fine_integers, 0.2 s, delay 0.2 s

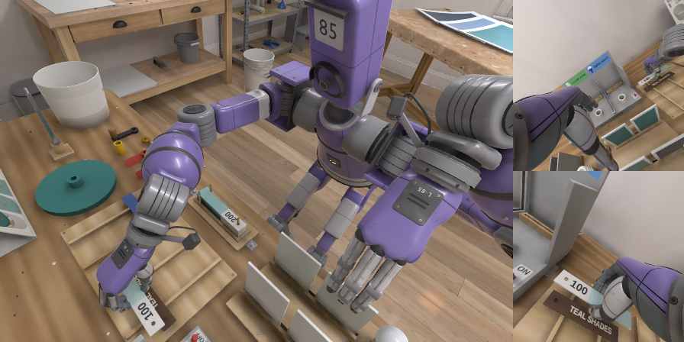R 729 -36 65, 3 0 -100, 100 -3 3, 25, tips 15 28 124, 24 68 125, 6 68 125, -10 40 60. L 499 249 299, 0 0 -100, -100 0 0, 96, tips 15 12 123, 21 -106 124, 4 -106 125, -13 -107 122. Base. Camera 741 256 632, -54 -46 -71, -69 72 7
72897,-3585,6503,22358,21798,325,2508,1529,2775,12422,2365,6780,12530,650,6787,12483,-1007,4027,6011,49905,24890,29872,22214,-22193,6,9600,1506,1201,12308,2107,-10566,12423,399,-10620,12530,-1252,-10691,12154,0,0,0

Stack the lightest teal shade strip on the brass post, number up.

63489,-5679,7720,22392,21827,260,1066,1697,4451,11958,2257,5923,12329,568,6115,12245,-1007,4127,5711,49903,24875,29876,22221,-22196,0,9600,1506,1201,12308,2107,-10566,12423,399,-10619,12530,-1252,-10691,12154,-10,-6,0
